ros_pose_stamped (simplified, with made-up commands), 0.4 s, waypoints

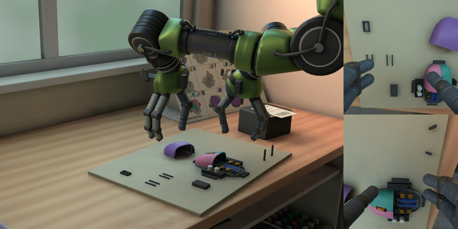R 394 77 90, 0 0 -100, -99 -15 0, 62, tips 0 -40 146, 12 39 147, -12 39 146. L 487 247 116, 1 0 -100, -7 -100 0, 74, tips 0 46 146, 12 -45 147, -12 -45 147. Base. Camera -137 1069 457, 58 -77 -29, -79 -61 3
right_pose: {position: {x: 0.3939, y: 0.0770, z: 0.0905}, orientation: {x: 0.758, y: -0.652, z: 0.001, w: 0.000}}
right_gripper: {position: 0.0620}
right_thumb: {thumb_x: 0.0000, thumb_y: -0.0401, thumb_z: 0.1455}
right_index: {index_x: 0.0115, index_y: 0.0389, index_z: 0.1467}
right_middle: {middle_x: -0.0115, middle_y: 0.0389, middle_z: 0.1465}
left_pose: {position: {x: 0.4870, y: 0.2472, z: 0.1163}, orientation: {x: -0.999, y: 0.037, z: -0.004, w: 0.001}}
left_gripper: {position: 0.0736}
left_thumb: {thumb_x: 0.0000, thumb_y: 0.0456, thumb_z: 0.1457}
left_index: {index_x: 0.0115, index_y: -0.0450, index_z: 0.1469}
left_middle: {middle_x: -0.0115, middle_y: -0.0452, middle_z: 0.1467}
base: {forward: 0.0000, left: 0.0000, turn_left: 0.000}

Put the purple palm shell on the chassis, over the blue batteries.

right_pose: {position: {x: 0.4029, y: -0.0170, z: 0.0905}, orientation: {x: 0.758, y: -0.652, z: -0.001, w: 0.001}}
right_gripper: {position: 0.0627}
right_thumb: {thumb_x: 0.0000, thumb_y: -0.0411, thumb_z: 0.1455}
right_index: {index_x: 0.0115, index_y: 0.0404, index_z: 0.1468}
right_middle: {middle_x: -0.0115, middle_y: 0.0404, middle_z: 0.1466}
left_pose: {position: {x: 0.5259, y: 0.1636, z: 0.1063}, orientation: {x: -0.972, y: 0.235, z: -0.012, w: -0.001}}
left_thumb: {thumb_x: 0.0000, thumb_y: 0.0451, thumb_z: 0.1457}
left_index: {index_x: 0.0115, index_y: -0.0454, index_z: 0.1469}
left_middle: {middle_x: -0.0115, middle_y: -0.0455, middle_z: 0.1464}
base: {forward: -0.0001, left: 0.0001, turn_left: 0.000}
